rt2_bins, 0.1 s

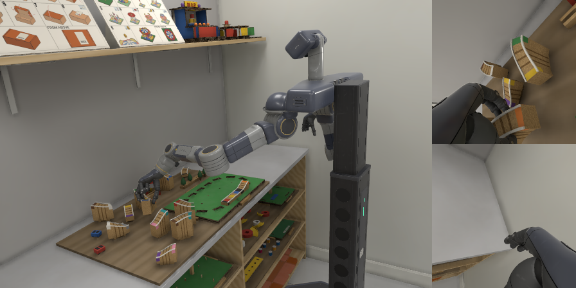R 299 -521 173, 0 0 -100, 83 -56 0, 96, tips 15 -12 123, 21 106 124, 4 106 125, -13 107 122, -28 104 102. L 558 513 100, -19 39 -90, -90 -45 0, 31, tips 15 -24 124, 23 -70 125, 6 -70 125, -10 -42 56, -22 -42 51. Base. Camera -551 1346 725, 62 -73 -28, -78 -63 -8

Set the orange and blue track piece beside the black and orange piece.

0 128 128 128 128 128 128 0 128 128 128 128 128 128 128 128 128 128 128 128 128 128 128 128 116 130 128 128 114 211 128 128 128 128 128 128 128 128 128 128 128 128 128 128 128 128 128 128
